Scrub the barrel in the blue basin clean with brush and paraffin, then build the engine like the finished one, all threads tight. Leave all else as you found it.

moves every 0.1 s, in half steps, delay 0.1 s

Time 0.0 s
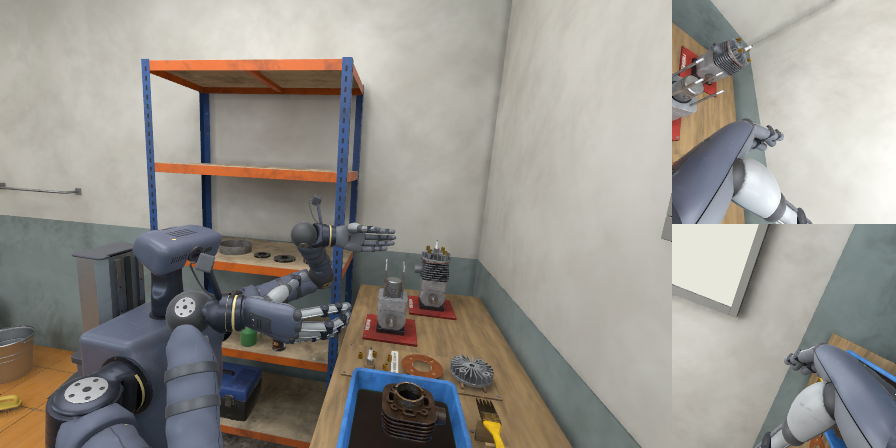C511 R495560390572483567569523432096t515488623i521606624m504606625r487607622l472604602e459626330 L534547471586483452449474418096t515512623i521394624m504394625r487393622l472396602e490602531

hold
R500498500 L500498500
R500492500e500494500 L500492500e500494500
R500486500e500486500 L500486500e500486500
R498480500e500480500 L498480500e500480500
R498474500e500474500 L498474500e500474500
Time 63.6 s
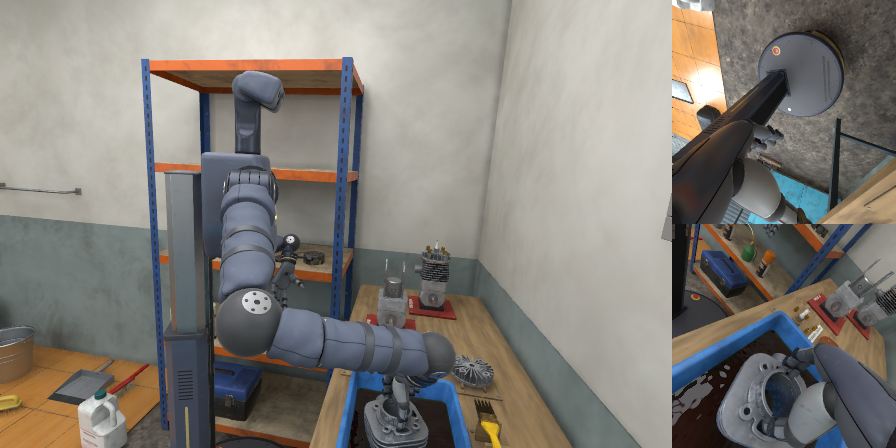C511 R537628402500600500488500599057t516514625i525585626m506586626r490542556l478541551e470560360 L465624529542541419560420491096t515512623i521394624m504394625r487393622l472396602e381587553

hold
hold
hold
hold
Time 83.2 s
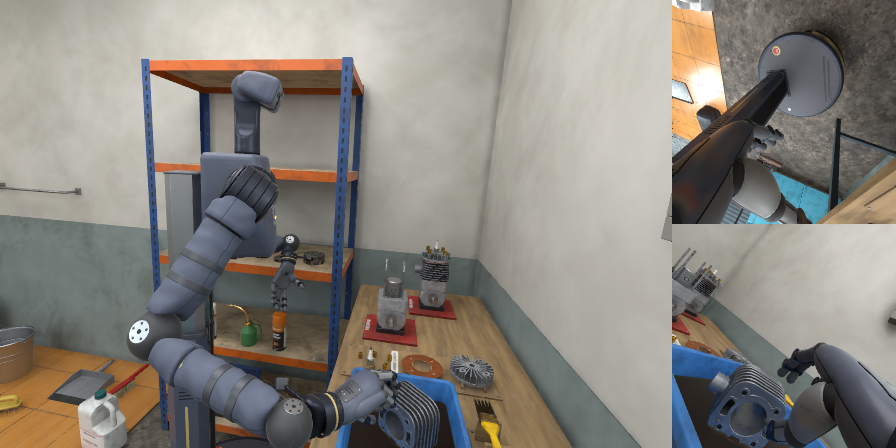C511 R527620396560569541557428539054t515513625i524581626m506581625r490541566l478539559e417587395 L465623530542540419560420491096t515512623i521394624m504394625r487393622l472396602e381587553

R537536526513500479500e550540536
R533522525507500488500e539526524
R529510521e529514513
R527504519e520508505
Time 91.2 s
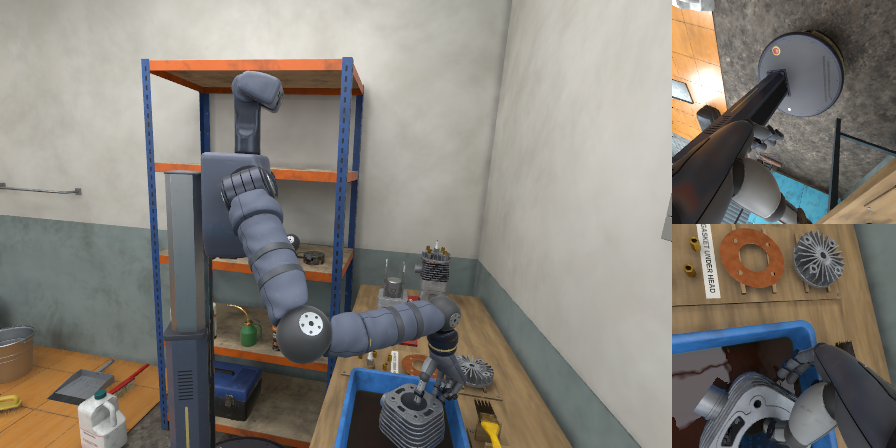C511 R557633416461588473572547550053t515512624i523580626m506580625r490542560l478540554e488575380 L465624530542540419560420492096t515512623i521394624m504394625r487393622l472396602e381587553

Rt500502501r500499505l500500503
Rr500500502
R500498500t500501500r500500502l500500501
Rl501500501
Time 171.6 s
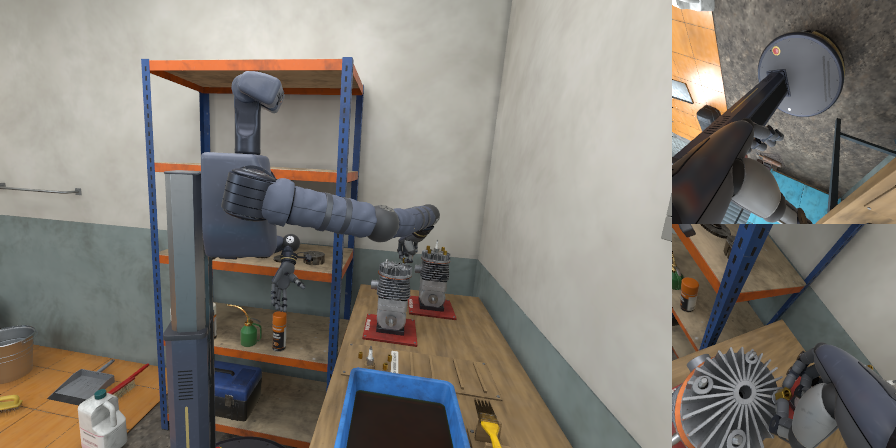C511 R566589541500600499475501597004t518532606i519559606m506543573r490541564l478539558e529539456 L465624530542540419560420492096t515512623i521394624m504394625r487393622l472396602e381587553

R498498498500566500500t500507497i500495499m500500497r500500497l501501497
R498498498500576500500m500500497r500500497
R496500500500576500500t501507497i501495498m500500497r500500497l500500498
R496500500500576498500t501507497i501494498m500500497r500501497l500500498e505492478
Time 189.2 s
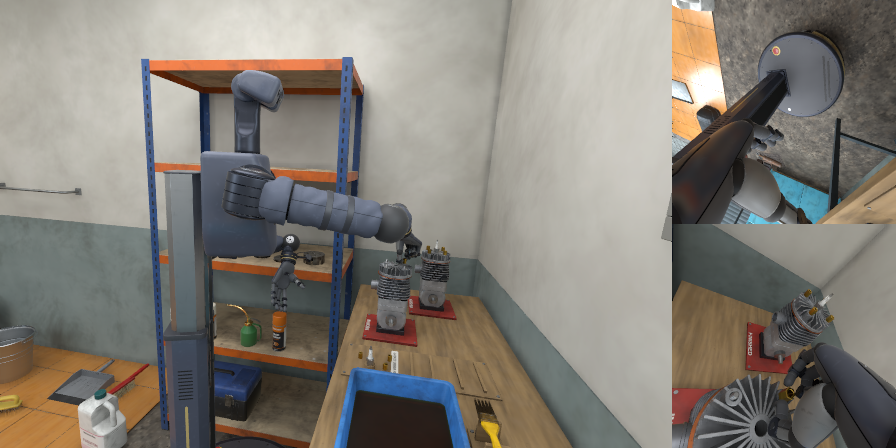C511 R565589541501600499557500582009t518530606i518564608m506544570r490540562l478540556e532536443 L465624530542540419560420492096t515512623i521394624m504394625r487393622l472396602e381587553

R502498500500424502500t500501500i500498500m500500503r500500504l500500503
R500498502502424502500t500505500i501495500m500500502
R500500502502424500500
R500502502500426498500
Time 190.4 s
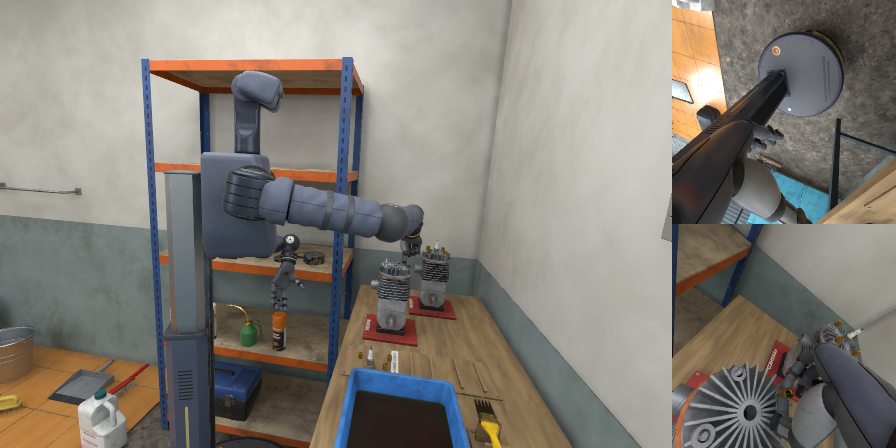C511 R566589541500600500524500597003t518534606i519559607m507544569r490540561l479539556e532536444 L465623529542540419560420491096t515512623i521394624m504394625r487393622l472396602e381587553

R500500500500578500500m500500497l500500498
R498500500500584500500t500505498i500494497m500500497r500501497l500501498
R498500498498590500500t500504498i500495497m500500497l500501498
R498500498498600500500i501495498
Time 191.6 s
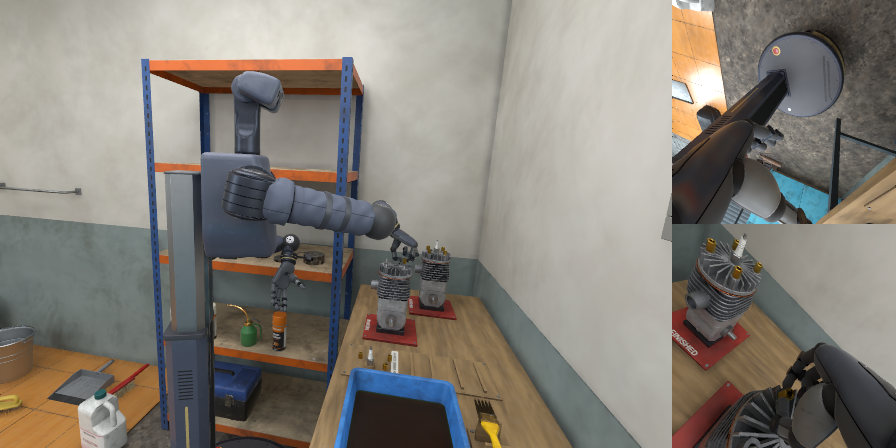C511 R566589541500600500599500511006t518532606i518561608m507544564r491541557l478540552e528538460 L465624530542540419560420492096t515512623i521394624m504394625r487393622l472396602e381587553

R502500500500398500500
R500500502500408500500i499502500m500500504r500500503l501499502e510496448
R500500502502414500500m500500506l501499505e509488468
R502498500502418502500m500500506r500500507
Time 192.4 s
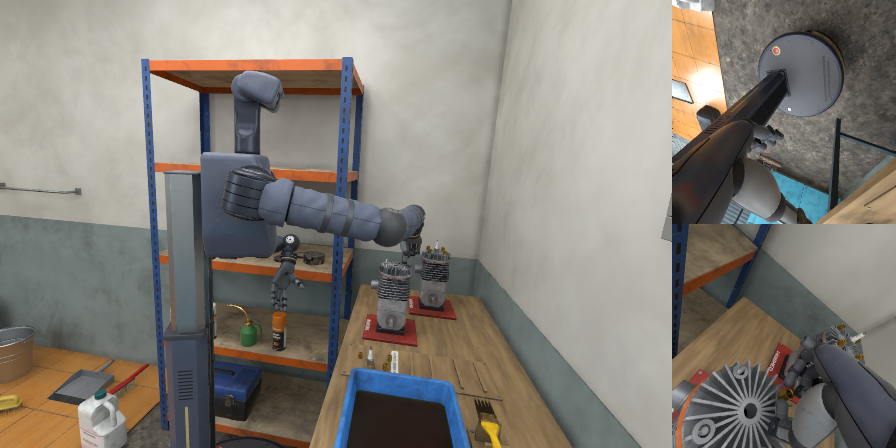C511 R566589541500600500513500599007t518531606i518563608m507543574r490540565l479539558e532538444 L465623529542540419560420491096t515512623i521394624m504394625r487393622l472396602e381587553

R498500502500432500500t500500501i500499500e489490565
R498500502500460500500t500500499i500499499m500500499
R502498502500496498500t500503498i500497498m500500497r500500497l500500498
R502500500498538500500t500506497i500495498l501500497
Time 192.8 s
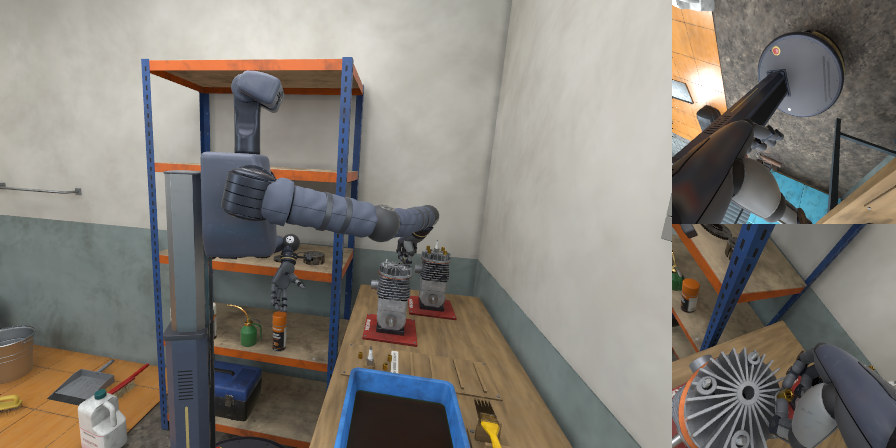C511 R566589541500600500475500597005t518531606i519560607m507544574r490540566l478539559e529538455 L465624530542540419560420492096t515512623i521394624m504394625r487393622l472396602e381587553

R500500498500568500500m500500497r500500497
R500500498500578498500t500507497i501495498m500500497r500500497l501501497
R498500498500576500500i501494498m500500497
R498500498500576500500m500500497r500500497l500500498e505492482
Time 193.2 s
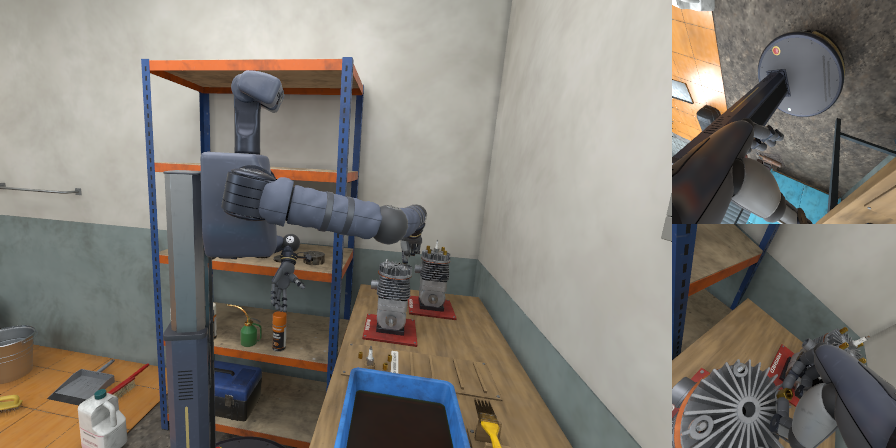C511 R566589541500600499523500597003t518533606i518559607m507544569r490540562l479540555e532537445 L465623529542540419560420491096t515512623i521394624m504394625r487393622l472396602e381587553

R498500500500578500500m500500497r500501497l500500498
R498500498500582500500
R498500498500584500500i501493497m500500497r500501497l500501498
R498502500498594500500
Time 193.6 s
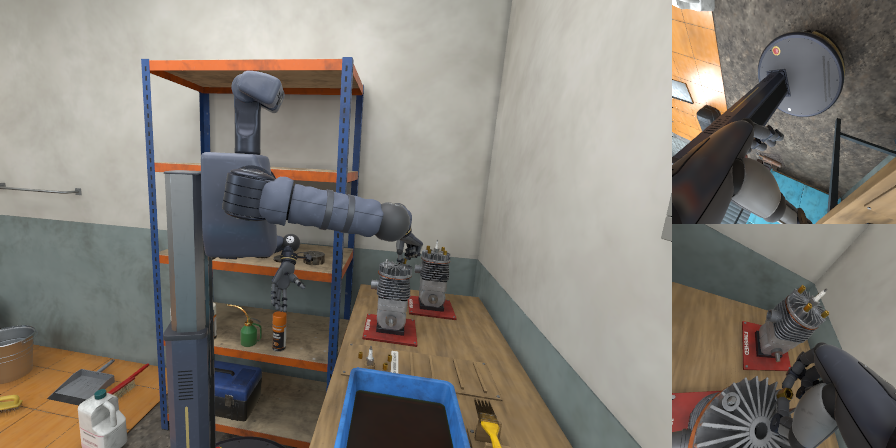C511 R566589541500600500574500568003t517534606i518559608m507544566r490541559l478540553e532535444 L465624529542540419560420491096t515512623i521394624m504394625r487393622l472396602e381587553

R496502500498604500500e483496577
R496500500498610500500i501494497m500501498r500501499l500501499
R496500500498602500500t501504498i501495497m500501499
R496500500498564500500t500501499i500498499
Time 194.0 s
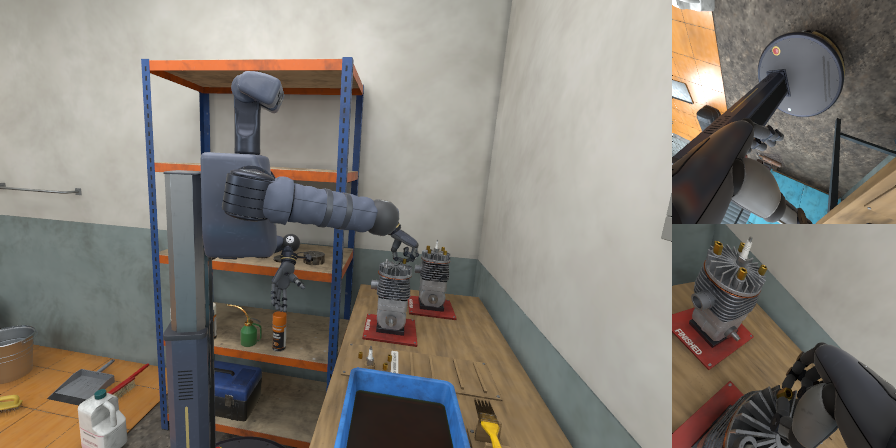C511 R566589540500600501600500497003t517534606i518559608m507544563r490542557l478541551e529535458 L465624529542540419560420491096t515512623i521394624m504394625r487393622l472396602e381587553

R496500500498518500500t500499500i500501500m500499501r500499500l500499501
R498500500498460500500t500497501i500502500
R500502498498414500500t500495502i500503500e531492423
R502500496500394502500t500497500
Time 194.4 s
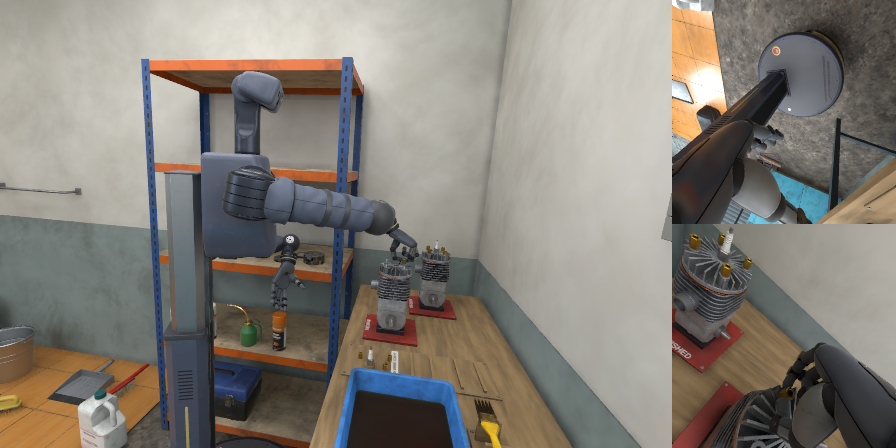C511 R565589541500600500600500501006t517532607i518561608m507544564r490541557l478541552e527536462 L465624530542540419560420492096t515512623i521394624m504394625r487393622l472396602e381587553

R502498498500392502500i500502500m500500504r500500503l501500502
R500500500500402500500m500500506r500499504e513496437
R500500502500410500500m500500506l501499505e508488456
R502498502502416500500m499500506r500500505
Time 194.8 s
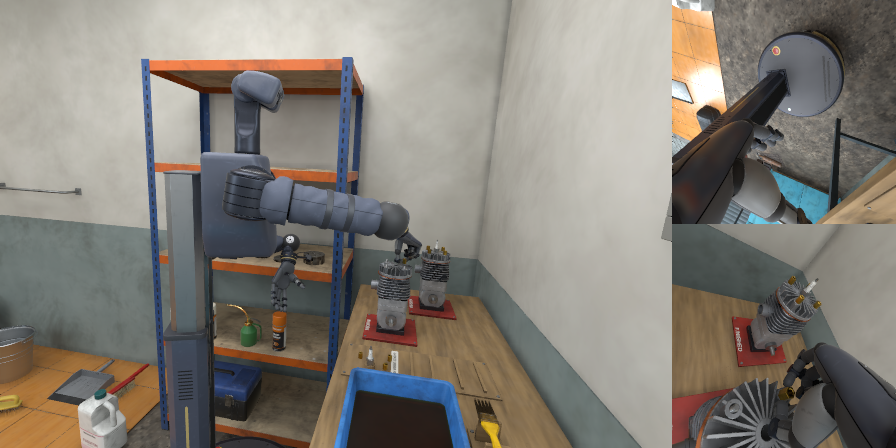C511 R565590540500600499577500564009t517529606i518564608m507543568r490541559l478540554e532535446 L465623529542540419560420491096t515512623i521394624m504394625r487393622l472396602e381587553

R502498500502424500500r500500504l500499504
R502500498500428502500i499501500r500501503
R502500500500426502500t500505500i500495500m500500501r500500503l500500502
R502500502500424500500r500500502
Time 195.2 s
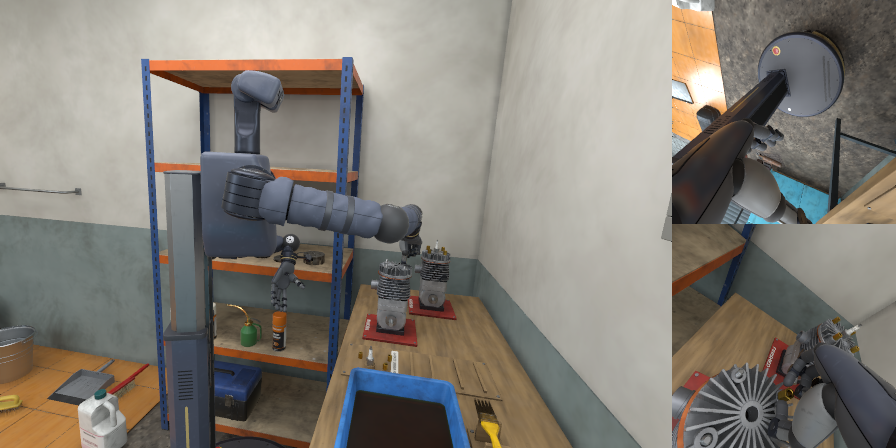C511 R566589541500600499522501598009t517530606i518564608m506543573r490541565l478539559e532536443 L465623529542540419560420491096t515512623i521394624m504394625r487393622l472396602e381587553

R500500502500422500500
R498500502502442500500t500501500i500499499
R498500502502472500500t500500498i501497498r500500499l501500499e493490526
R500500500t500504497i501495497m500500497r500500497l501500497
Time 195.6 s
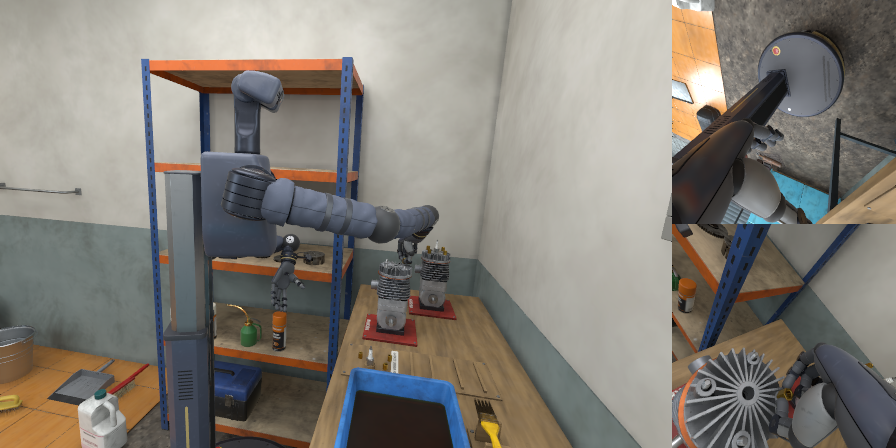C511 R566589541499600500477500597004t518532607i518560608m506543574r490540566l478539560e529539454 L465624530542540419560420492096t515512623i521394624m504394625r487393622l472396602e381587553

Rt500506497i501494497
Rm500500497r500500497l501500497
Rt500504499i501495499m500500497r500500497
Rt500502499i500497499m500500497r500500497l500500498
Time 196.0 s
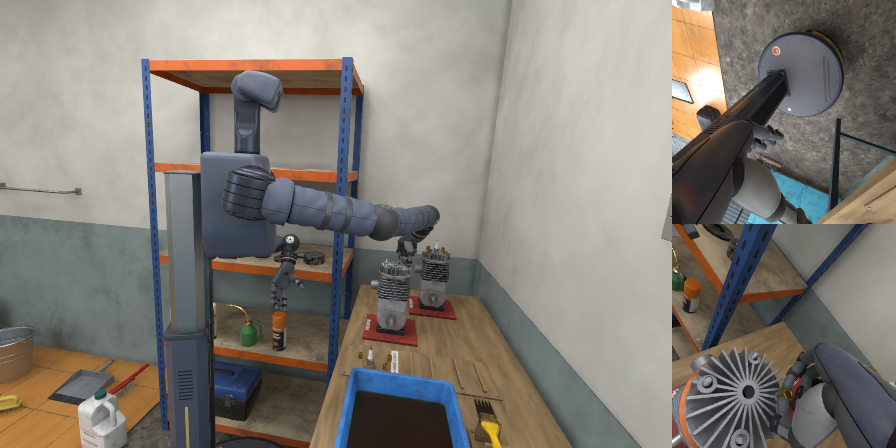C511 R566589541500600500473500596003t518533606i518559607m506543570r490540562l479539556e529538455 L465623529542540419560420491096t515512623i521394624m504394625r487393622l472396602e381587553

R502502500498522498500m500500497r500500497l500500498
R502502498498552498500m500500497r500501498l500501498
R500500498500570500500m500501498
R500500498502574500500i501496499r499501499l500501499e514472451
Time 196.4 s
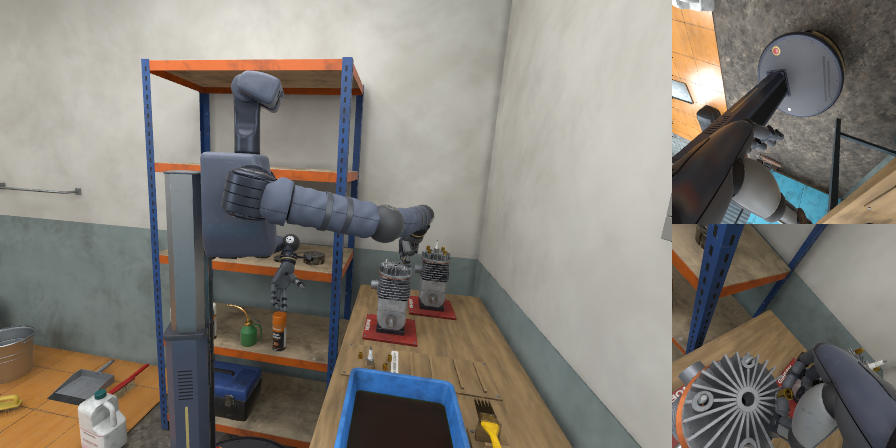C511 R566589541500600499499501600003t518533606i518559607m506543566r491541559l479540554e531537449 L465624530542540419560420492096t515512623i521394624m504394625r487393622l472396602e381587553

R500500498502572500500t500503499i501495498m500501499r499501498l500501499
R500500498500572500500t500503498m500501498l500501498e503494488
R500502498500578502500r500501498e496528502
R500500498500586502500m500500498
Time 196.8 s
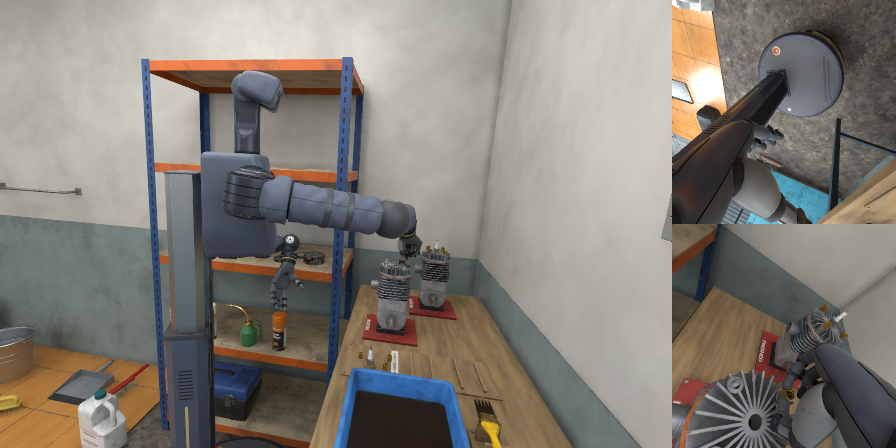C511 R566589541500600499551500586003t518534606i519558607m506545564r490542557l478541552e533533442 L465624530542540419560420492096t515512623i521394624m504394625r487393622l472396602e381587553

R500500498500592500500t500502499m500500499r500501499l500500499
R500500498500602500500
R498500498500608500500
R498500498498610500500t500501500
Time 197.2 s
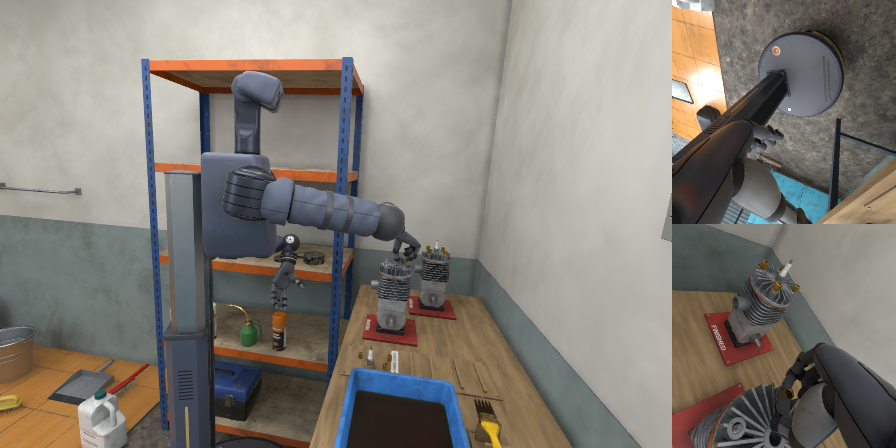C511 R566590541500600500595500530003t518534605i519559608m506545563r490543556l478541551e531536450 L465623530542540419560420491096t515512623i521394624m504394625r487393622l472396602e381587553

R498500498498592500500i500497499
R496500498498550500500t500501500i500499500
R498500498500500500500t500499500i500501500
R500502498500444500500t500497500i500503499e522498445
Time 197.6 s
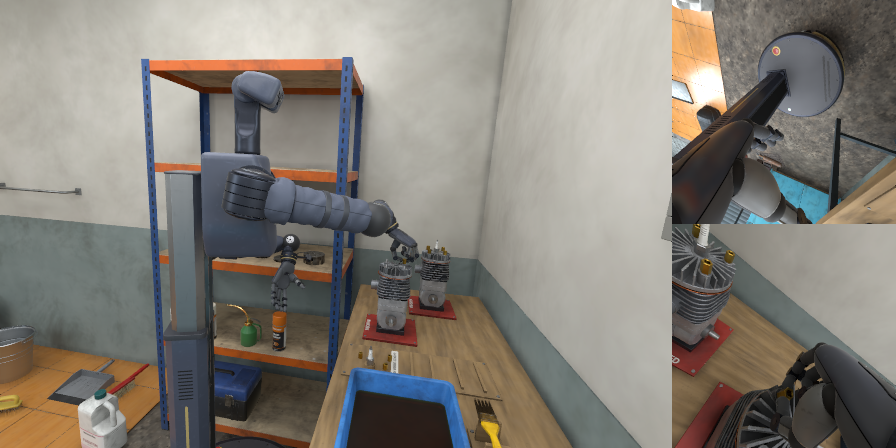C511 R566589541500600500598500479003t518534606i518559608m506545563r490543556l478541551e525538466 L465624530542540419560420492096t515512623i521394624m504394625r487393622l472396602e381587553

R500502498500406502500t500496500i500504499
R500500498500392502500i500503500e528494411
R500498500500394500500i500502500m500499503r500499502l500499501
R500498502502404500500m500500506r500499504l501497503e514492443
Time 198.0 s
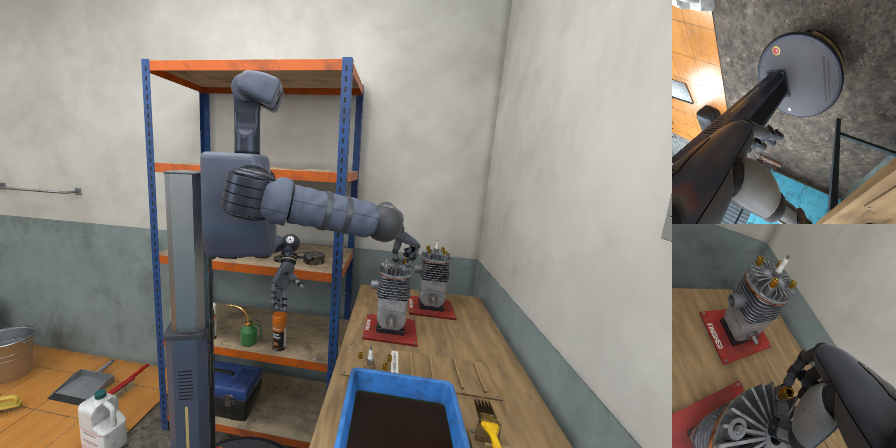C511 R566590540500600499589501545009t518530606i518563607m506545563r490543556l478541551e530537451 L465623529542540419560420491096t515512623i521394624m504394625r487393622l472396602e381587553

R500500504502412502500m500500506l501498505
R502498502502418500500i499501500m500500506r500499506
R502498500502422500500m500499505r500499505l500500502
R502500500502424502500t500502500i500498500m500499504r500499505l500500504
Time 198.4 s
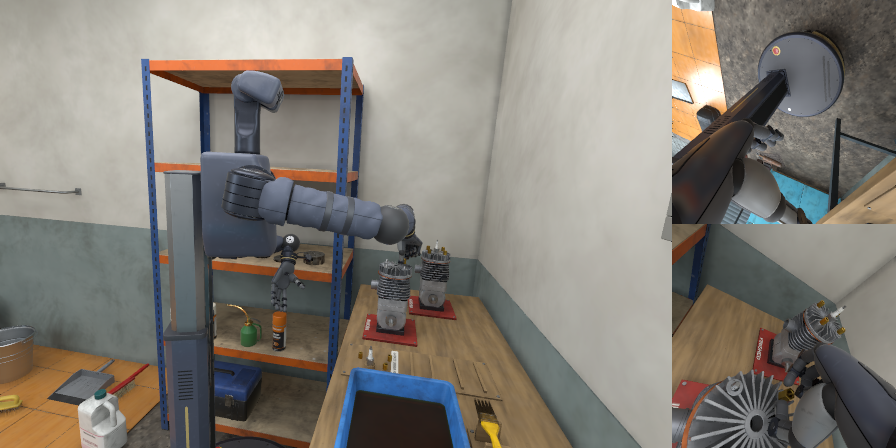C511 R566590541500600499549501587009t518530606i518564607m506544570r490541561l479539555e532537443 L465624530542540419560420492096t515512623i521394624m504394625r487393622l472396602e381587553

R500500502500424502500t500505500i501495500
R500500502500424500500
R498500502500428498500i500497500
R498500502502454498500t500499499i500500499r500500499e492490542
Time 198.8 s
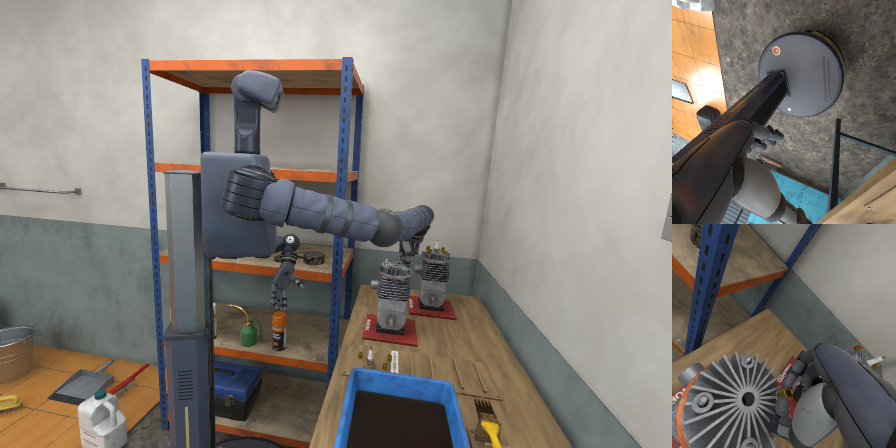C511 R566590541500600499488501599003t518533606i518560608m506543574r490540566l478539559e530540449 L465623529542540419560420491096t515512623i521394624m504394625r487393622l472396602e381587553

R500498502500488500500t500502498i500498498m500500498r500500497l501501498
R502498500498530500500t501505497i501496497m500500497
R500500498500564498500m500500497r500500497l501500497e517492435
R498500498502576498500t501506498i501495499m500500497r500500497l500500498
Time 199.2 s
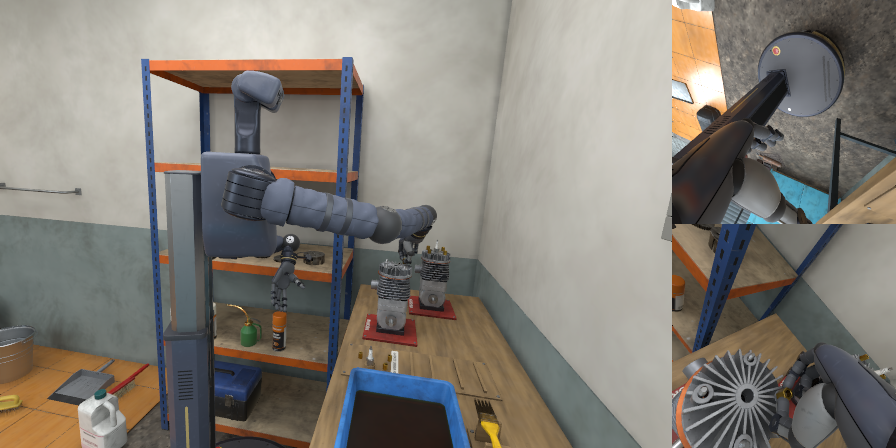C511 R566590541500600499491501600003t518533605i519559606m506543571r490540564l479540557e530539452 L465624530542540419560420492096t515512623i521394624m504394625r487393622l472396602e381587553

R498500498502574500500t500506498m500500497r500500497l500500498
R498500500500572502500m500500497r500500497l500500498e503498480
R498500500500574500500t500506498i501494498m500500497r500500497l500501498e498518494
R498500500500580500500i501493497m500500497l500501498
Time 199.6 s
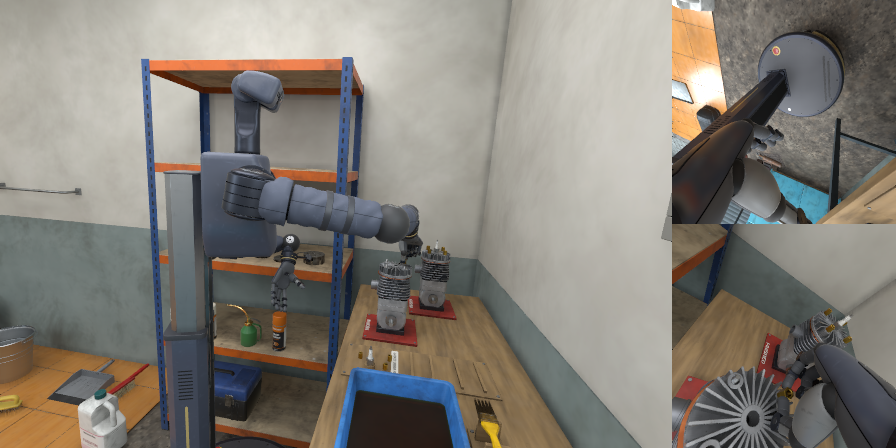C511 R566590541500600500545500589002t517534606i519559607m506543568r490540560l479540554e532536442 L465624530542540419560420491096t515512623i521394624m504394625r487393622l472396602e381587553

R498500500500584500500m500500497r500501498l500501498
R498502498498592500500i500494497r500501498l500501498
R498502500498602500500t501505498m500501498l500501498
R498500500498608500500t501504498i501495497r499501499
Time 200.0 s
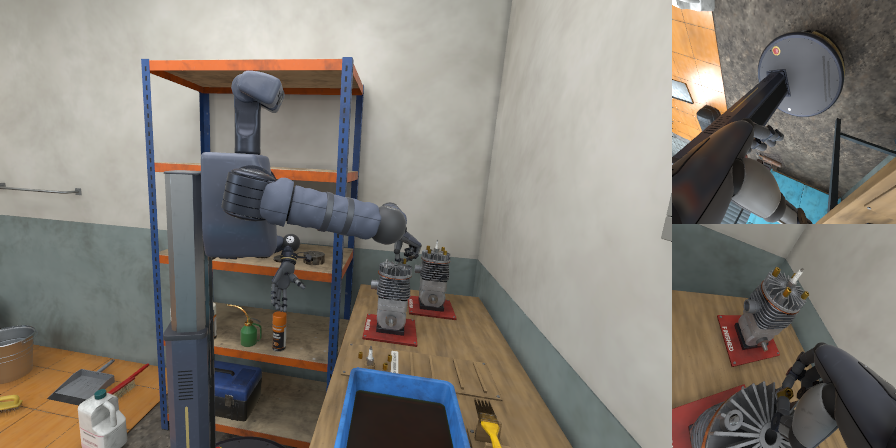C511 R566590540499600501591500542002t517535606i518559607m506543564r490541557l478541552e531538447 L465623529542540419560420491096t515512623i521394624m504394625r487393622l472396602e381587553

R498500498498608498500i501495498m500501499e468496599
R498500500498578498500t500502499i500498499r500501500
R498500500498534500500t499500500i500501500m500499501r501499500l500500501
R498500498498476502500t500498500i500502500
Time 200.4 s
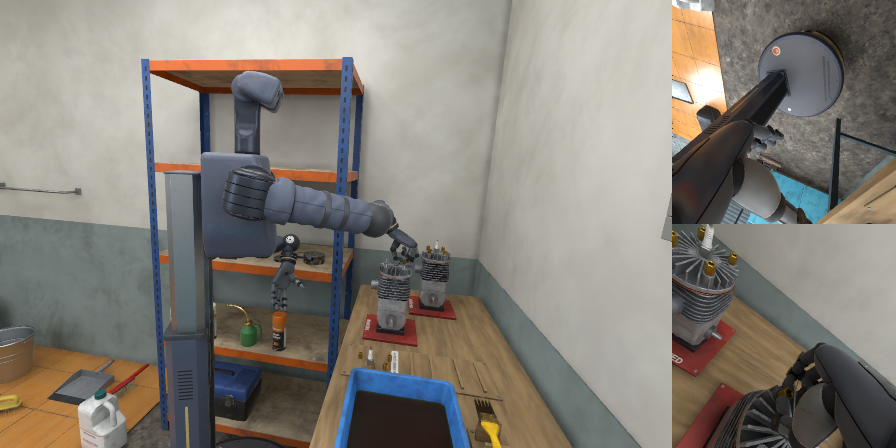C511 R566590541501600501598500479003t517534606i518559608m506544563r490542557l478542551e526538465 L465624530542540419560420492096t515512623i521394624m504394625r487393622l472396602e381587553

R500502498498424502500t501497500i500503499
R502502496498398500500t501496501i500503500
R502500498500392500500t500497500e524496415
R500498500500400500500m500500504r500499502l501498503
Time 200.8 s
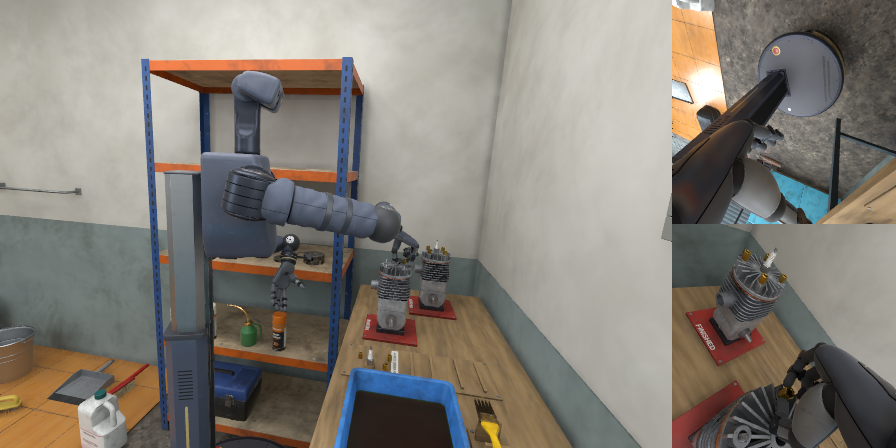C511 R566590540500600499594500535007t518531606i518563607m506543564r491541557l478542552e529539454 L465623529542540419560420491096t515512623i521394624m504394625r487393622l472396602e381587553

R500498502500410500500m500500506r499500505l500499503e510488452
R502500502502416500500m500500506r499500505l501497504
R504498500502420502500m500500506r500500503l501498503
R502500498500424502500r500500502l501499503
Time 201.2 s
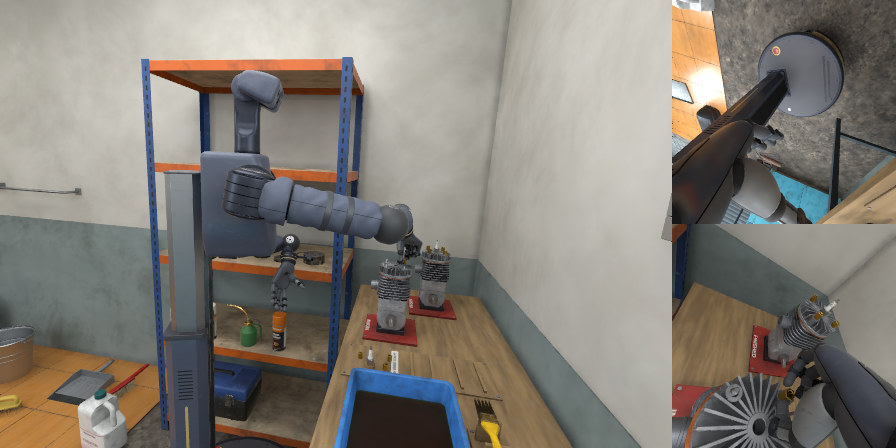C511 R566590541501600499557500582008t517530606i518564608m506543570r490540561l478540555e532537443 L465623530542540419560420492096t515512623i521394624m504394625r487393622l472396602e381587553

R502498502502424500500t500504500i500495500r500500504l500500503
R500500502500424500500
R500502502500422500500t500504500
R498500502500436500500t500499500i500499499e486492559
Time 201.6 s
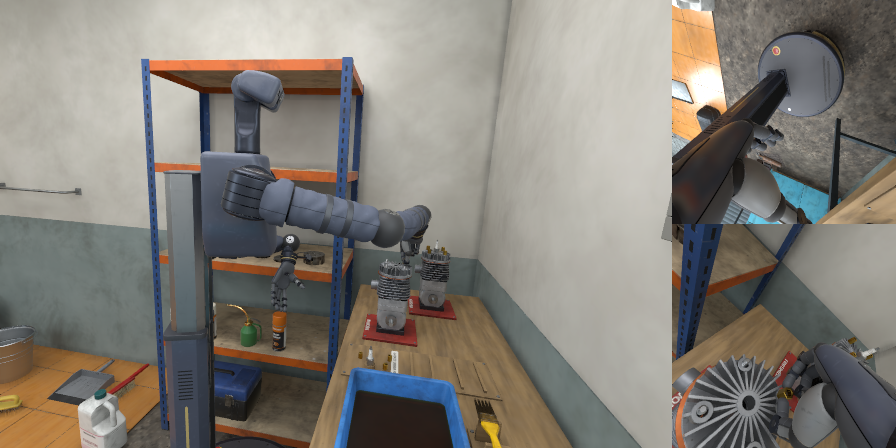C511 R566590541500600499503501600004t517532606i518560608m506543574r490540565l479539559e531540447 L465623529542540419560420491096t515512623i521394624m504394625r487393622l472396602e381587553

R498500502500466500500t500502498i500497498m500501498r500501498l500501499
R500498500500506498500t501505497i501495497m500500497r500500497l501500497
R500500498500546498500m500500497r500500497l501501497e514496445
R500500498500572500500t501507497i501495498m500500497r500500497
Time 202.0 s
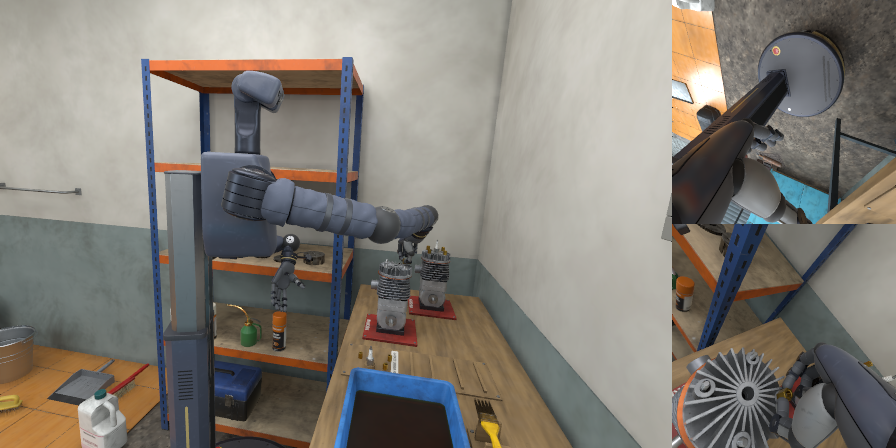C511 R566590541500600500478500598003t518533606i518558607m506543572r490540564l479539558e529539454 L465624530542540419560420492096t515512623i521394624m504394625r487393622l472396602e381587553

R500500498500578500500t500506498m500500497r500500497l501501498
R498500498500576500500i501494498m500500497r500500497l500500498e509486468
R498500498500574500500m500500497r500500497l500500498e503496482
R498500498500578500500m500500497l500500498
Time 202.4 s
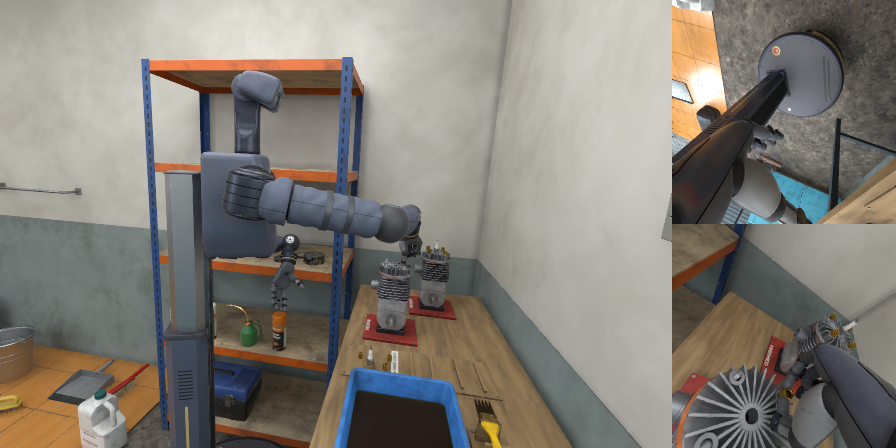C511 R566590541500600499539501592002t517534606i518559607m506543568r490540560l479540555e532536443 L465624530542540419560420492096t515512623i521394624m504394625r487393622l472396602e381587553

R498500498500582498500t501505498i501495497m500500497r500501497l500501498
R498500498500586498500t501504498l500501498
R498500498500596500500t501503499i501496498m500501498
R498500500498606500500t500503499r499501499l500501499e479500579
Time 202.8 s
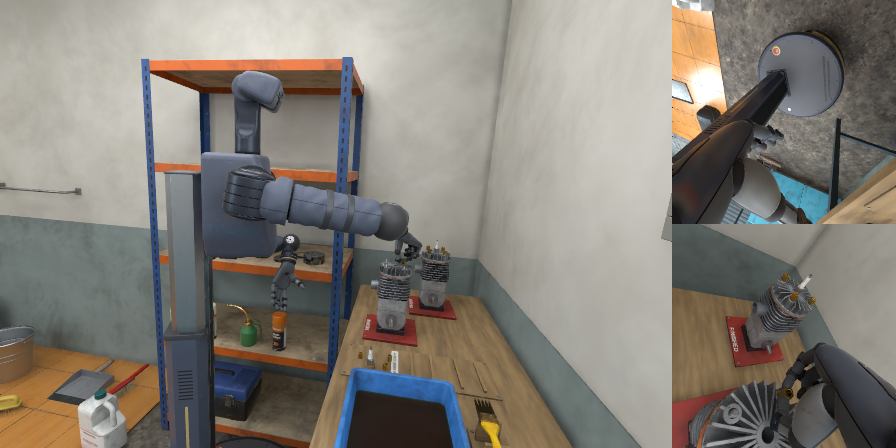C511 R566590540500600500586500551002t518534606i518559607m507543564r490541557l478541552e532535446 L465624530542540419560420491096t515512623i521394624m504394625r487393622l472396602e381587553

R498500500498610500500m500501499l500501499
R498500500498596498500t500502499i500497499r500501500
R498500500498556498500t500501500i500499500r501500500l500499500
R498500498498506500500t501499500i500501500m500499501r501499500e498494508
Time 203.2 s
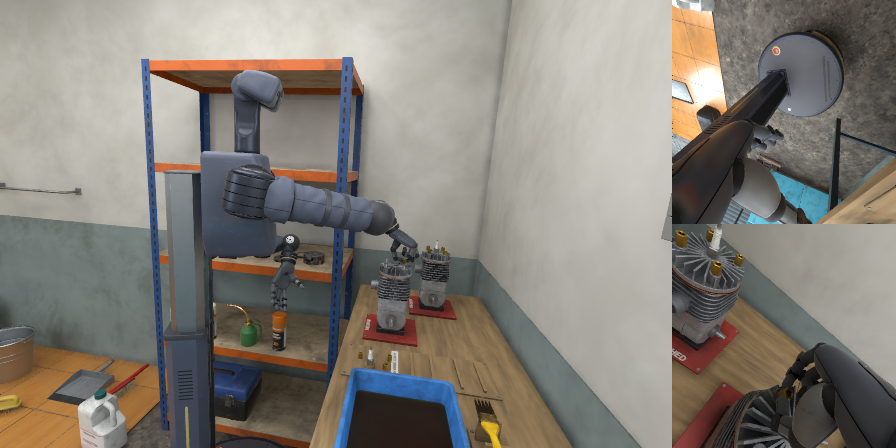C511 R566590540500600501599500486003t517534606i519559608m506545563r490542556l478542551e526536463 L465624530542540419560420491096t515512623i521394624m504394625r487393622l472396602e381587553

R500500498498450502500t501497500i500502499e520494453
R502500498498408502500t501496499i500504499
R500500498500394500500t500497500e528498407
R500500498502394500500m500500502r500499502l501500502
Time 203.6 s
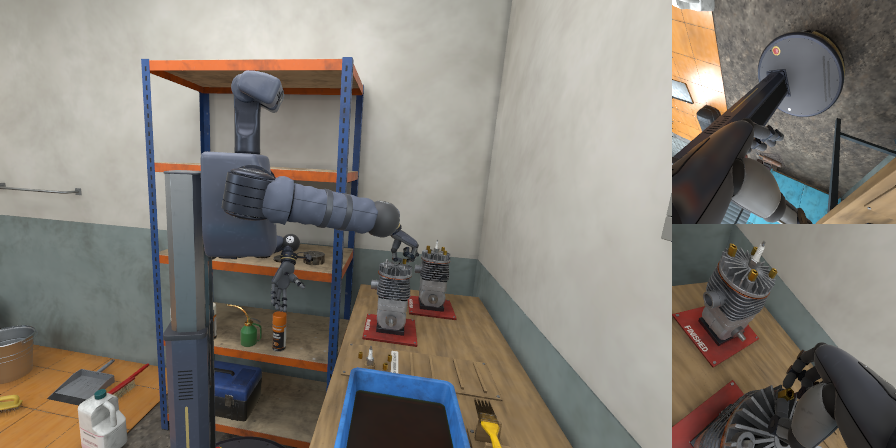C511 R566590541500600499599500515006t518531606i518562607m507544564r491541557l478541551e529536456 L465624530542540419560420492096t515512623i521394624m504394625r487393622l472396602e381587553

R500498500500404500500i499501501m500500506r499499503l501499503e513490439
R502498502500412500500m500500506r499500507
R502498502502418502500m500500506l500499505e503498476
R502500502502424502500t499499500m500500505r500500504
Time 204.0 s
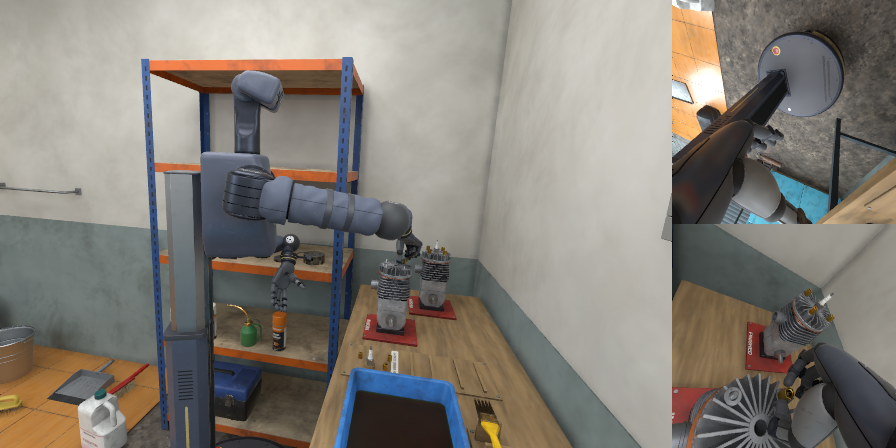C511 R566590541500600499557501582009t518530606i518564608m507543570r490540562l479540554e532534443 L465623530542540419560420491096t515512623i521394624m504394625r487393622l472396602e381587553

R502500500502428500500t499501500i500499500r500500503l500500504
R500502500500426500500
R502500500500424500500t500504499i500497498m500500499r500501500l501500500
R500500502500424500500t500503500i500496500m500500501r500500501l500500501
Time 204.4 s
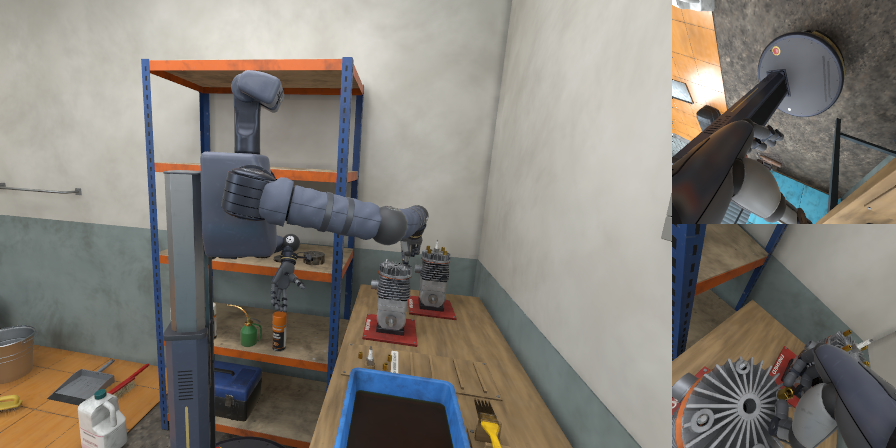C511 R566590541500600499504501600008t517531606i518563608m507543574r490540566l478539559e531538445 L465623529542540419560420491096t515512623i521394624m504394625r487393622l472396602e381587553

R498500502500448500500t500501500i500498500m500500501
R498500502500478500500t500502499i500497499m500500499r500500499l500500499e495490526
Rt501505497i501495497m500500497r500500497l501500497
Rt501506497m500500497
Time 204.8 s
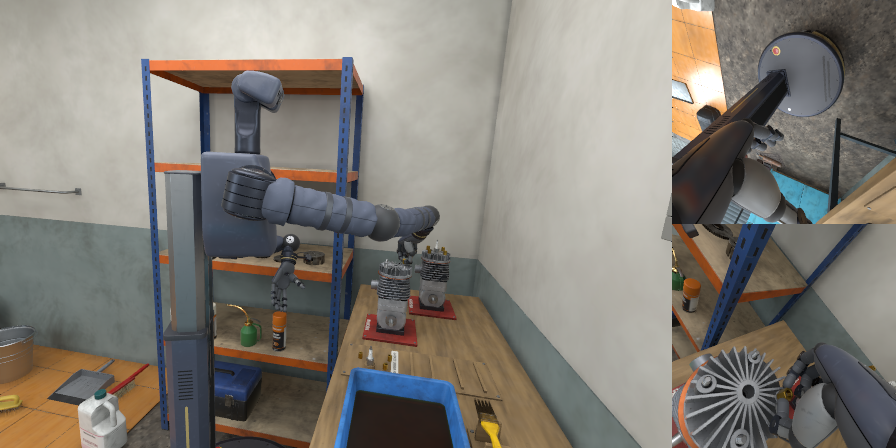C511 R566590541500600500474500596004t517533606i518560607m507543573r490540565l478539559e529538455 L465624530542540419560420492096t515512623i521394624m504394625r487393622l472396602e381587553

Rt501506498m500500497r500500497l501501497
Ri501496499m500500497r500500497
R500500500500502500500i501495498m500500497r500500497l500500498
R500500500500526498500t500506498m500500497r500500497l500500498
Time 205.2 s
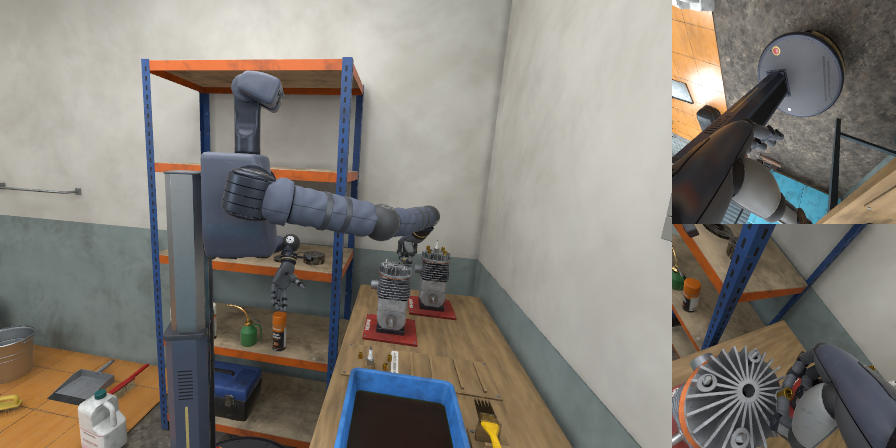C511 R566590541500600500474500597002t518534606i519559607m507543569r490540561l479540555e529538455 L465623530542540419560420491096t515512623i521394624m504394625r487393622l472396602e381587553

R500500498498558498500m500500497l500500498
R500500498500574500500m500500497r500501497l500501498e518480441
R500500498502574500500i501494497m500500497l500501498
R498502500502570500500e507480472
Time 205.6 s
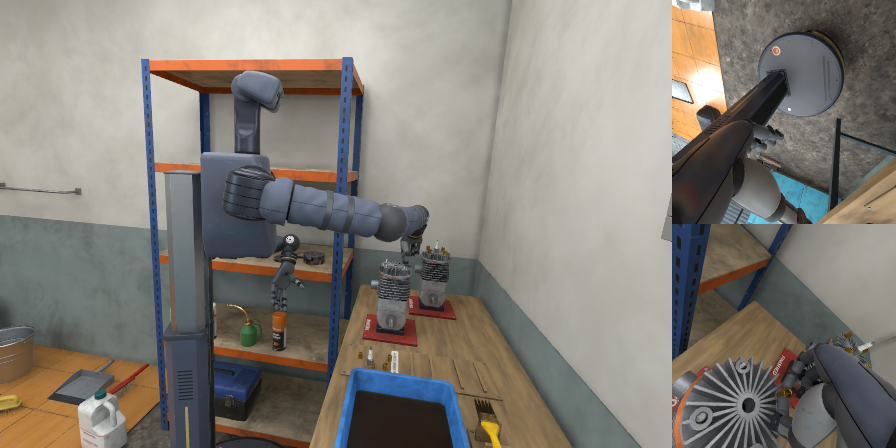C511 R566590541500600499516501599002t518534606i519559607m507543565r490541558l479541552e532536446 L465624529542540419560420491096t515512623i521394624m504394625r487393622l472396602e381587553

R498502500500570502500t500506497m500501498r499501499l500501499e499504488
R498500500500578502500e494528504
R500500500500588500500
R500500500500596500500m500501500r500501499
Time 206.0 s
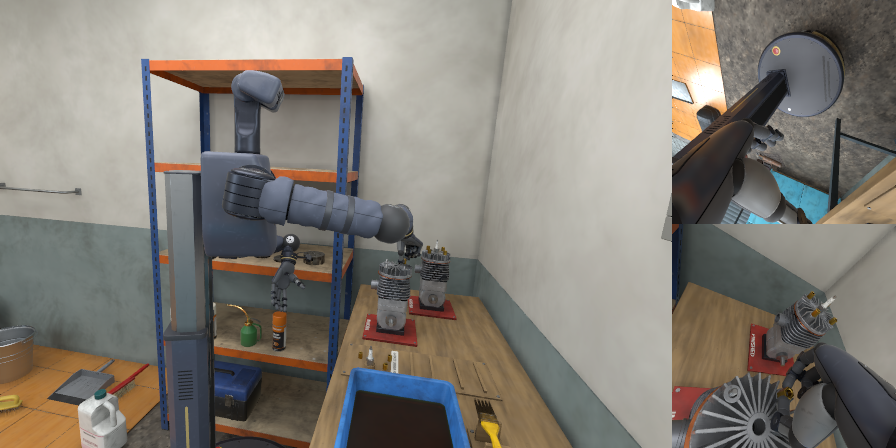C511 R566590540500600500566500575002t518535606i518559607m507544563r490542557l478542551e532536443 L465624530542540419560420491096t515512623i521394624m504394625r487393622l472396602e381587553

R500500500498604500500
R500500500498584500500t500503499i500497499
R500500500500542500500t499500500i500499500m500499500r500499500
Rt500499500i500502500
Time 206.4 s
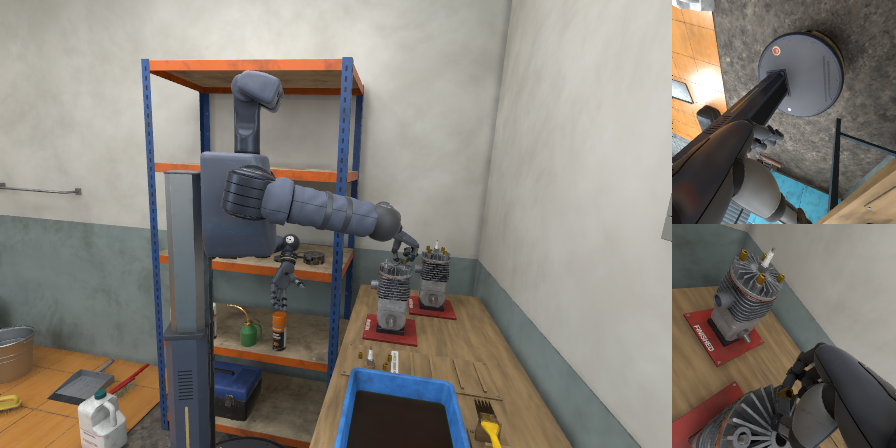C511 R566590541500600500598500521003t517534606i518559607m507545563r490542556l478542551e530538454 L465624530542540419560420492096t515512623i521394624m504394625r487393622l472396602e381587553

Rt501497501i500503500
Rt501497500i500504500
hold
Rm500500503r500499502l500499501
